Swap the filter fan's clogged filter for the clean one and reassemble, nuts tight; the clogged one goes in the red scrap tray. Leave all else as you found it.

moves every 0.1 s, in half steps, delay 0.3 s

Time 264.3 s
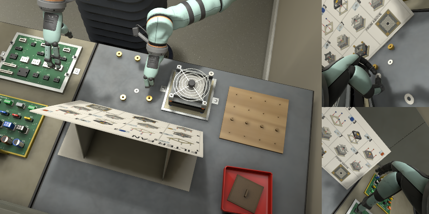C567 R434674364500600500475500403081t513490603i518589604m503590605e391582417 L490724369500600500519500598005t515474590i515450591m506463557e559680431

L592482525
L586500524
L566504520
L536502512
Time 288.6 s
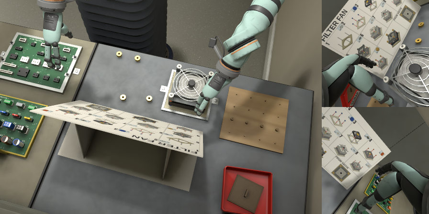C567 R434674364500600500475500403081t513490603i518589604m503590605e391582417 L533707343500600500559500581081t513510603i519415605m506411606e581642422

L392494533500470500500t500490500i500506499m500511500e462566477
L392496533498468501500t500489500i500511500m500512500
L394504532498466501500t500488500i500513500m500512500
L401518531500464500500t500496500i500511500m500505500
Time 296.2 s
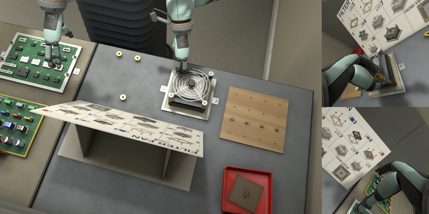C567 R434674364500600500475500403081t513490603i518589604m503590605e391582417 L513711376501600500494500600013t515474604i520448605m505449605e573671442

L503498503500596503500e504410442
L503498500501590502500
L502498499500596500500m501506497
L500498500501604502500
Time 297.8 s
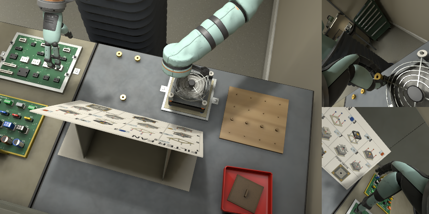C567 R434674364500600500475500403081t513490603i518589604m503590605e391582417 L513711376500600500489500401015t514475605i521448605m506448605e559647398

L500494503498382501500i500498500
L497494503498382501500m500499500
L497496503500382500500t499500500i500499500
L498496501500384500500
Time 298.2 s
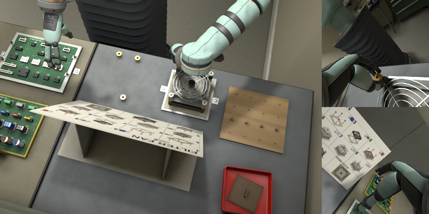C567 R434674364500600500475500403081t513490603i518589604m503590605e391581417 L513711376500600501556500417020t514478605i521445605m506445605e569646407

L500494500498392501500i499499500
L498496501497398500500
L497496505498404501500e520482536
L492494506498410504500e514544557
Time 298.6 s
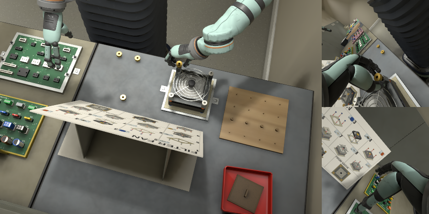C567 R434674364500600500475500403081t513490603i518589604m503590605e390582417 L513711376501600501600499492022t513478605i521444605m506444605e581640421

L494496505498408501500e503592568
L498496501497396500500e483618567
L502494499496386498500
L502494499496380498500
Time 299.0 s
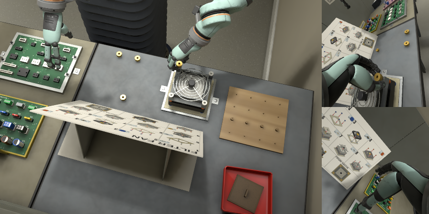C567 R434674364500600500475500403081t513490603i518589604m503590605e391582417 L513710376500600501580499560022t513478605i520443605m506444605e585639431

L499496498497380500500t500496500i500503500m500503500
L497496500499382498500t500494500i500505500m500505500
L496494501499382496500e312644525
L497494500499382496500t500499500i500505500m500505500
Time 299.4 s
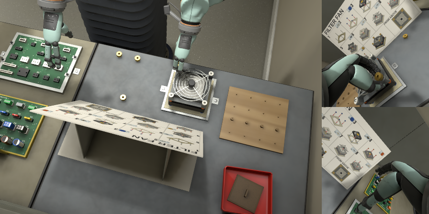C567 R434674364500600500475500403081t513490603i518589604m503590605e391582417 L514710376499600501509499600022t513478605i520443605m506444605e577666442

L497496503500394497500i500505500m500505500
L495498507500438497500i500505500m500505500
L495498504502478496500t502495499i500501500m500501500
L497498503500496497500t502492498i499504498m499503498
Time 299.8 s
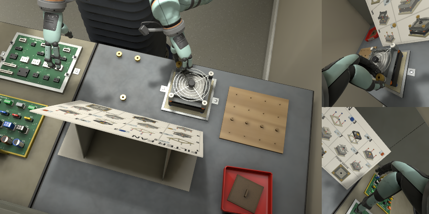C567 R434674364500600500475500403081t513490603i518589604m503590605e391582417 L514710375499600500428499569017t510477605i520448605m506449605e539695447

L498498504t502488497i499505498m499505497
hold
Lm500504498
hold
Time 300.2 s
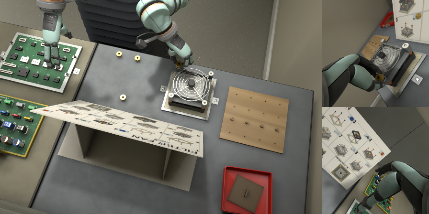C567 R433674364500600500475500403081t513490603i518589604m503590605e391582417 L513710376500600500411500546014t511476605i520449606m506450606e521698448

L500496500500532500500t502486496i498508497m500506497e566490494
L499494498500580500500t502485495
L498496501500610500500m500507497e723414470
L500498503501618502500
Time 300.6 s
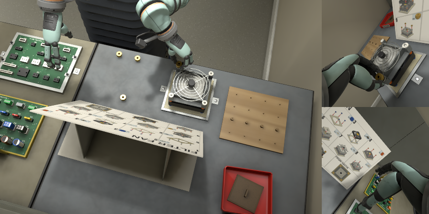C567 R433674364500600500475500403081t513490603i518589604m503590605e391582417 L513710376500600500411500546013t511475605i520449606m505450605e522698448

L500498503504618502500
L497496503503620500500
L495496504501620502500
L495498507501620502500
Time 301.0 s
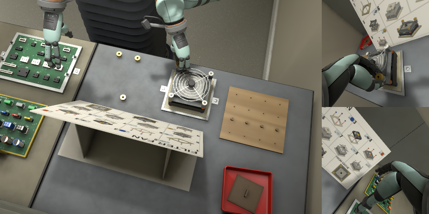C567 R434674364500600500475500403081t513490603i518589604m503590605e391582417 L513710376501600499464501593012t512475605i520449605m505451605e562682443

L495496507500612503500
L498496507501598504500e510386437
L501496504501588502500
L501496502500588500500
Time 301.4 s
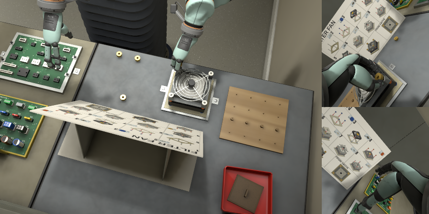C567 R434674364500600500475500403081t513490603i518589604m503590605e390582417 L513710376502600501551499586012t511474604i520449605m505450605e584650437

L500496503498594501500
L500496503500604503500
L500496503501612502500
L498496504501616502500
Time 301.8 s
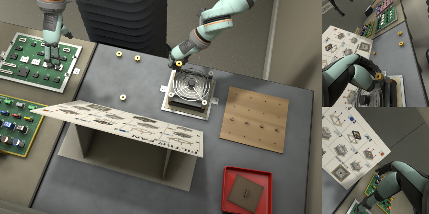C567 R433674364500600500475500403081t513490603i518589604m503590605e391581417 L513710376502600500595498532012t512474604i520448606m505450605e584634425

L498496504502618499500
L500496506500618497500
L501496504499618498500
L501496504499616498500t501493499i499505499m500504499
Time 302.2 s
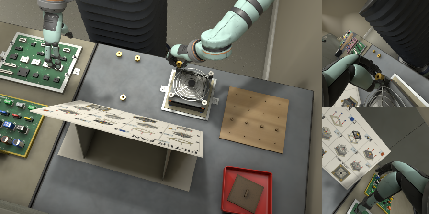C567 R434674364500600500475500403081t513490603i518589604m503590605e391581417 L513710376499600500588501452012t511474604i520448606m505449605e576643415

L501496504499616498500t500499500i500499500m500499500
L501496502500564497500t500501500
L501498502500468497500i500498500m500498500
L503498503499404498500t500501500i500498500m500498500
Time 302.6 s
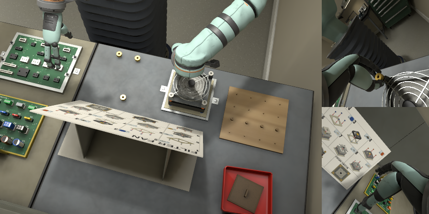C567 R433674364500600500475500403081t513490603i518589604m503590605e391581417 L513710376499600500517500401013t511474604i520449606m505450605e563646401

L503498503499384498500t500502500i500497500m500497500
L500496503500380500500t500503500i500497500m500497500
L498496501498380501500
L498496501498380501500t501500500m500498500
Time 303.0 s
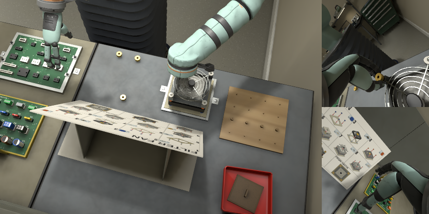C567 R433674364500600500475500403081t513490603i518589604m503590605e391581417 L513710376500600500522500402017t511476605i520446606m505447606e564646402

L498496501500380500500
L500496503500384500500
L501496502498392501500t501500500
L501496502498398501500
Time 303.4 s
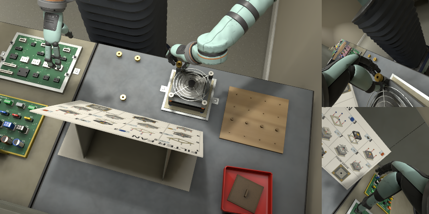C567 R434674364500600500475500403081t513490603i518589604m503590605e391581417 L513710376501600500594499466022t511478605i520443606m505444606e579641419

L495496504498406501500e518498537
L491494505498412504500e512558558
L494496502497408503500e500598568
L500494500497392500500
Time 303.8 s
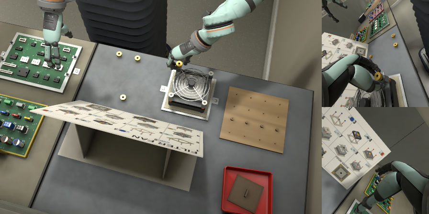C567 R434674364500600500475500403081t513490603i518589604m503590605e391582417 L514711376502600501593498536022t512478605i520443606m505444606e584634425

L503494500497382500500
L502494499497380500500
L500494500496380498500
L497496500497382497500
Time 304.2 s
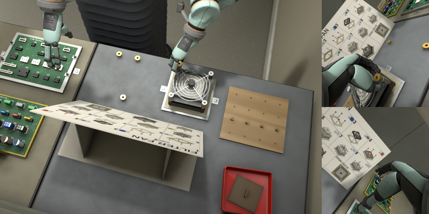C567 R434674364500600500475500403081t513490603i518589604m503590605e391581417 L513711376500600502547498589022t512478605i520443606m505444606e583652437

L497496500499382498500t500494500i500507500m500506500e303644530
L497494503499382498500t500499500
L498496507500404497500i500507500m500506500
L496500508502450496500i500507499m500506499
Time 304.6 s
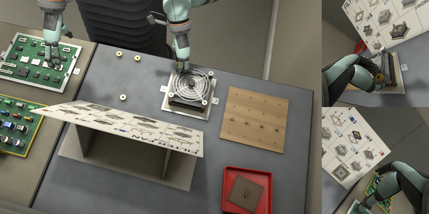C567 R434674364500600500475500403081t513490603i518589604m503590605e391582417 L514710375499600500459499591023t512478605i520443606m505444606e561682443

Lt501495499i499503499m500502499
L501500504t501490498i499506498m500505498
Lt502486496i498507497m499507496
L498498504500522500500t502485496i498508497
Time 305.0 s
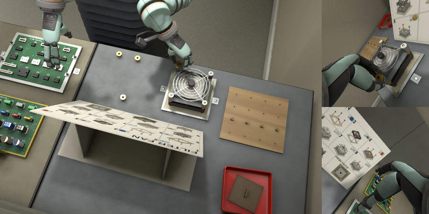C567 R433674364500600500475500403081t513490603i518589604m503590605e391582417 L513710376500600500412500548017t512477605i521449606m506448606e523698447

L500498503498568501500m499507497
L500498503498604501500t501486496
L501498504501616502500
L501500504503620500500t500486496
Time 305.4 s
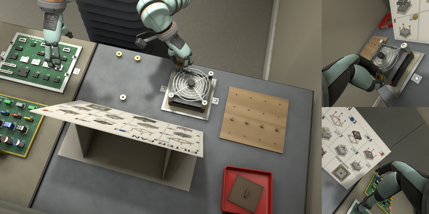C567 R434674364500600500475500403081t513490603i518589604m503590605e391582417 L513710376500600500415500553013t513475604i520450606m505449605e526698447

L501498504503620500500
L498498504501618502500
L497500505501620502500t498487496i498510497
L500498506501614502500
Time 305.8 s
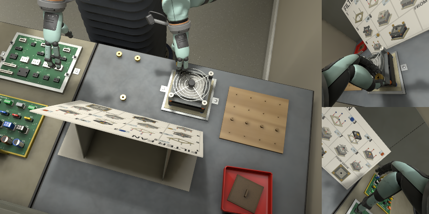C567 R434674364500600500475500403081t513490603i518589604m503590605e391582417 L513710376501600500482500598012t514475605i520450606m505450605e569675442

L501498504501602502500e515394443
L501498502501592502500
L503498500501592502500
L503498500500598503500
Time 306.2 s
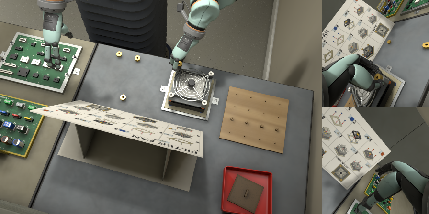C567 R434674364500600500475500403081t513490603i518589604m503590605e391582417 L513710376501600501565499576012t512474604i520450606m504448605e585645434

L500498500500606503500
L500498500501614502500
L498498501501618502500
L498498501500618500500
